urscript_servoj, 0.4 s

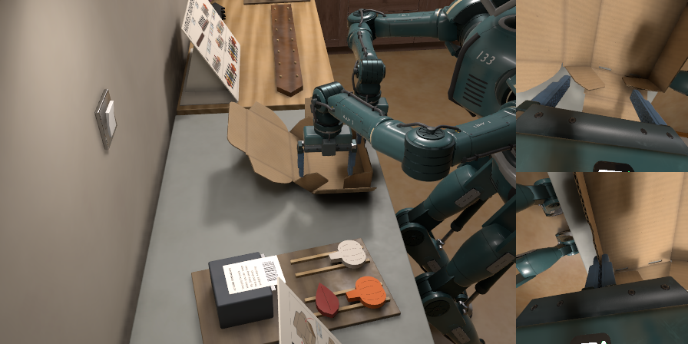R joints 79 30 -87 119 78 -93 -2, 360 -66 47, 4 0 -100, 100 1 4, 3. L joints 95 31 -98 95 94 -84 -26, 478 114 84, 1 0 -100, -100 0 -1, 110. Torso joints 342. Base. Camera 606 1173 927, 3 -78 -62, -100 0 -5
servoj([1.3744, 0.5206, -1.5101, 2.0764, 1.3589, -1.6177, -0.0336]) # right
rq_move(249) # right
servoj([1.6651, 0.5477, -1.7094, 1.6657, 1.6340, -1.4670, -0.4583]) # left
rq_move(1) # left
set_torso([0.342])
set_base([0.000, 0.000, 0.0000])

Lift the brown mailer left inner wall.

servoj([1.3723, 0.5208, -1.5110, 2.0740, 1.3583, -1.6159, -0.0363]) # right
rq_move(255) # right
servoj([1.6827, 0.5588, -1.7262, 1.7505, 1.6387, -1.4533, -0.3856]) # left
rq_move(65) # left
set_torso([0.343])
set_base([0.000, 0.000, -0.0002])
